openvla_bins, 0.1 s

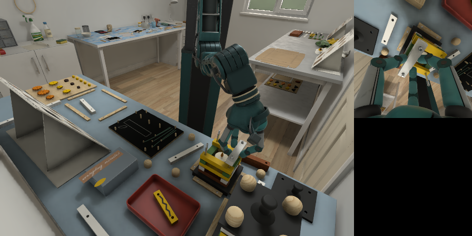R 166 88 520, -5 81 59, -79 -40 47, 25, tips 0 -23 152, 17 10 151, -17 10 151. Base. Camera 501, 3 -81 -58

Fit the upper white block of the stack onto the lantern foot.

128 132 131 128 128 128 18 128 128 128 128 128 128 128 128 128 128 128 128
